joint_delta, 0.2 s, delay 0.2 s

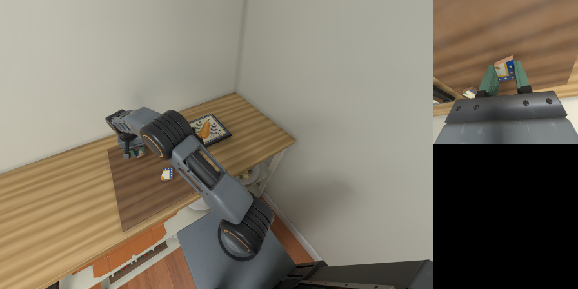R joints -23 48 69 0 63 30, 587 222 61, 0 0 -100, 13 99 0, 32. Torso joints 462. Base. Camera 6 128 646, 56 -33 -76, -51 -86 0

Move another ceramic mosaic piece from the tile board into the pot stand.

R606493505502503357496 B500500500
